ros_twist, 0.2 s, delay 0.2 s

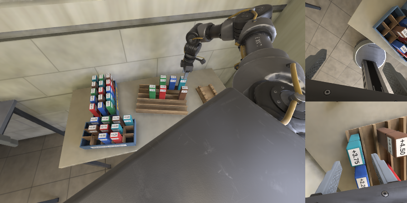R 484 -577 1015, 0 0 -100, -79 61 0, 58. L 430 330 1237, 0 0 -100, 0 -100 0, 110. Base. Head -35 57. Camera 107 -40 1618, 44 -31 -84, -57 -82 0

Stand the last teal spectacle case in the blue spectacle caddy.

right_twist: {linear: {x: 0.002, y: 0.000, z: -0.072}, angular: {x: 0.00, y: 0.00, z: 0.00}}
right_gripper: {position: 0.042}
left_twist: {linear: {x: 0.000, y: 0.000, z: 0.000}, angular: {x: 0.00, y: 0.00, z: 0.00}}
left_gripper: {position: 0.110}
cmd_vel: {linear: {x: 0.000, y: 0.000}, angular: {z: 0.00}}
head: {pan: 0.00, tilt: 0.00}
